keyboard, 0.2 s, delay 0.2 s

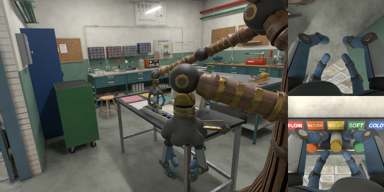R 90 495 1511, 0 100 0, -28 0 -96, 62, tips 0 -40 179, 40 -1 179, 0 41 179, -41 0 179. L 104 361 457, 0 100 0, 48 0 -88, 56, tips 0 37 179, 38 0 179, 0 -38 179, -38 0 179. Base. Camera 590, -1 26 97, 100 5 0

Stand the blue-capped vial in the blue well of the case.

R> d8 r33 s4
